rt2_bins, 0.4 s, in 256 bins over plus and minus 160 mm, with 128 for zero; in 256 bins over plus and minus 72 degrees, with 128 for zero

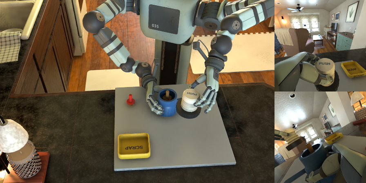R 499 176 965, 22 96 -17, 98 -22 2, 73, tips 12 -3 105, 17 83 105, 3 82 107, -11 82 104. L 557 281 1088, 45 -56 -70, -78 -63 0, 48, tips 16 -10 106, 18 -72 106, 2 -69 106, -11 -101 98. Base. Camera 1273 393 1799, -66 -29 -69, -38 93 -3

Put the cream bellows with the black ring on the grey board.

0 128 127 129 128 128 128 71 128 128 128 128 128 128 128 128 128 128 128 128 136 141 77 128 128 123 150 128 128 128 128 128 128 128 128 128 128 128 128 128 128 128
